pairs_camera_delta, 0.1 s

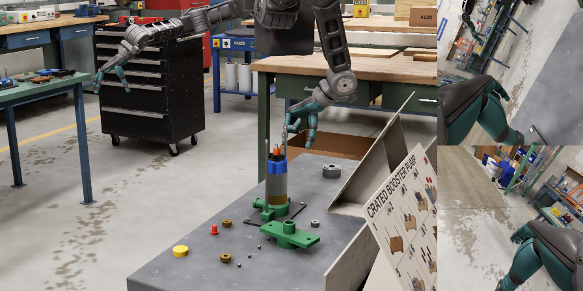R -402 -210 2227, 2 95 30, -100 3 -3, 96, tips 15 -12 123, 21 106 124, 4 106 125, -13 107 122. L 224 -11 1691, -24 97 1, 72 18 -67, 46, tips 15 -5 124, 15 -89 125, 6 -43 74, -10 -40 66. Base. Camera 663, -2 -95 -30

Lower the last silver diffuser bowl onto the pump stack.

R: position x=+0 y=+0 z=+0 | L: position x=+27 y=+13 z=+50 rotation rx=+6.0 ry=+7.4 rz=-3.9 grip=+1 thumb thumb_x=+0 thumb_y=+0 thumb_z=+0 index index_x=+0 index_y=+0 index_z=+0 middle middle_x=+0 middle_y=+0 middle_z=-1 ring ring_x=+0 ring_y=+0 ring_z=+0 | base forward=+0 left=+0 turn_left=+0.0
